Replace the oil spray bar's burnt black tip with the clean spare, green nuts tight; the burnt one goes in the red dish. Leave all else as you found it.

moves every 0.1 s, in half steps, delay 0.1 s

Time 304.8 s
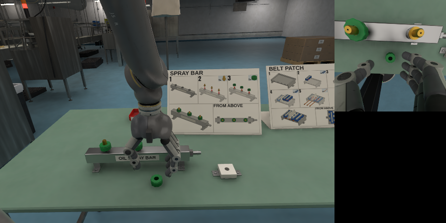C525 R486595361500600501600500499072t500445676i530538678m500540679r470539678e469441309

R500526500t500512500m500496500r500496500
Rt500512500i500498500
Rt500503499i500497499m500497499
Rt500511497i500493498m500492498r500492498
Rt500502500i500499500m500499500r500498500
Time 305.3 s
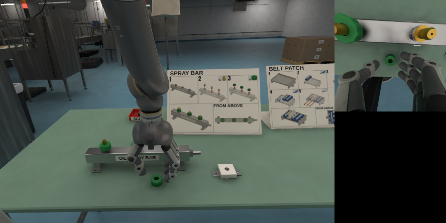C525 R486599361500600500600500499052t500459676i530534678m500534678r470535678e470444314

R499510498t500510499i500497500m500497499r500496499
R501524497t500500501i500502501m500503501r500502501
R501530497t500500501i500503501r500503501
R500530500t500499501i500500501m500500501r500500501
R500524500i500499500m500499500r500499500
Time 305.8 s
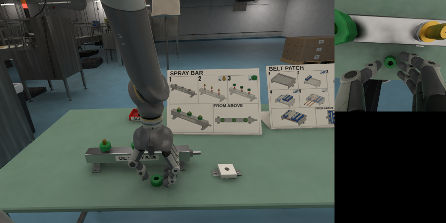C525 R486604360500600500600500499046t500464676i530533678m500533678r470533678e471447317

R500518500t500504499i500497499m500497499r500497499
R500512500t500501500i500499500m500499500
Rt500504500i500498500m500498500r500497500
Rt500506499i500497500m500497500r500497500
Rt500507498i500496499m500496499r500496499
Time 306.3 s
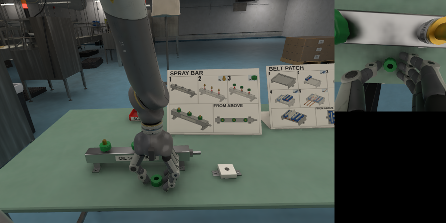C525 R486607361500600500600500499042t500466676i530531678m500531678r470530678e472450320

Rt500507498i500495499m500495499r500496499
R497488499t500505499r500496499
R497464499m500496500
R500442500500492500500t500503500i500498500r500498500
R502430499498480501500t500503500i500498500m500495499r500498500e502460449
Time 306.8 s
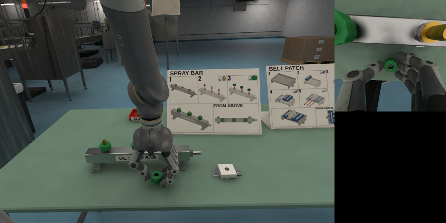C525 R486602361500600500600500500033t500472674i530526677m500528678r470525677e471447317

R500424500498470501500i500498500
R501424502500464500500t500504499i500498500m500494499r500498500
R505428509500464500500
R511434521498464501500
R521450539498464501500t500505499i500499500m500494499r500499500
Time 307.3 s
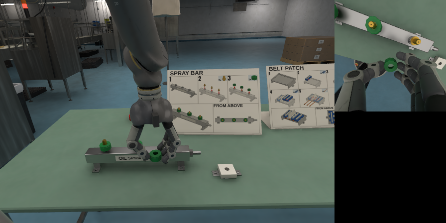C525 R487582362500600501595499530032t500472675i530523677m500528678r470523677e470437302

R530470556498464501500
R531488563498466501500
R530496561500468500500i500499500m500492498r500499500
R527500551500472500500
R522500541500478500500
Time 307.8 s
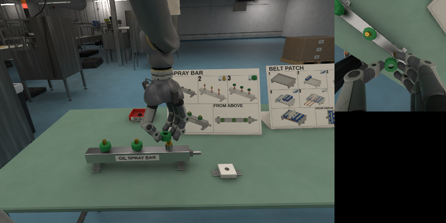C525 R495576377500600499580500560032t500473675i530522677m500528678r470522677e475440305

R513502525500458500500
R504502507503424501500
R501502497503404501500
R501500497500398500500
R500504500500396500500
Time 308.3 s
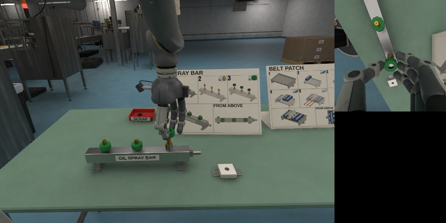C525 R497576381500600500528500596032t500473675i530522677m500528678r470521677e481443307

R501504502500396500500
R502502499500398500500
R502502499500398500500
R500504500500398500500
R501504502500398500500e536514490
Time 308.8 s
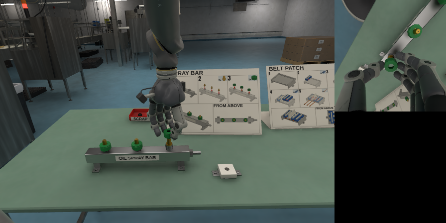C525 R497577381500600500434500575032t500473675i530522677m500528678r470521677e489445305

R501502502500398500500
R501502502500398500500
R500502500500398500500
R500502500500398500500
R498504501500396500500
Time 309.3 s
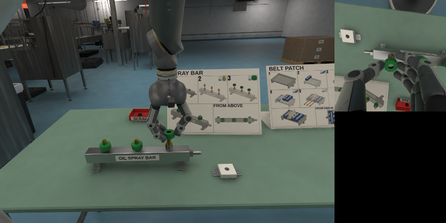C525 R498578382501600500401501485032t500473675i530522677m500528678r470521677e498449302

R499504503500396500500
R501502502500426500500
R500500500500470500500
R499500498500494500500
hold
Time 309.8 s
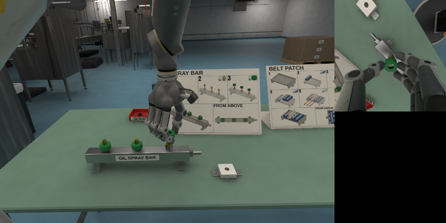C525 R498578382500600500430501428032t500473675i530522677m500528678r470521677e504452301

hold
R500504500500492500500
R498514501500480500500
R498520501500474500500
R500522500500472500500
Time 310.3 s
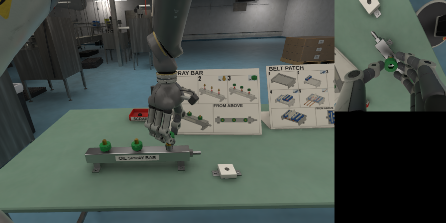C525 R497580382500600500438500422032t500473675i530522677m500528678r470521677e505453302

R499522498500470500500
R499522498500470500500
R500520500500474500500
R503516501500478500500
R502510499500484500500
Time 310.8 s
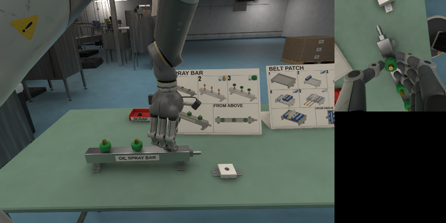C525 R497586382500600500461500408032t500473675i530522677m500528678r470521677e508457303

hold
hold
R502504499500544500500t500506499i500499500m500491498r500499500
R502504499500588500500t500508499i500497500m500490498r500498500e485490506
R502504499500602500500t500508498
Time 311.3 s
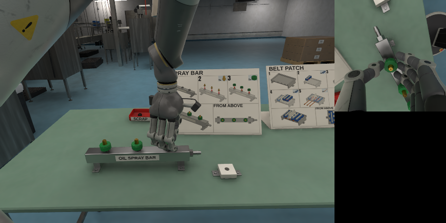C525 R497587382500600500446500416031t500473675i530521677m500528678r470521677e508457304

R501504497500604500500t500508498m500489498r500498500
R499504498500604500500t500508498i500498500m500488497r500498500
R499504498500606500500m500487497r500498500
R500504500500608500500
R500504500500608500500
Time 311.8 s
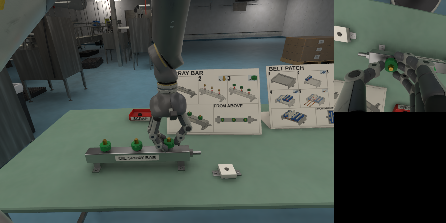C525 R497587381500600500400500500031t500474675i530518677m500528678r470518677e501453306

R498504501500608500500
R498504501500608500500
R499504503500608500500
R499504503500608500500
R501504502500608500500e474496514
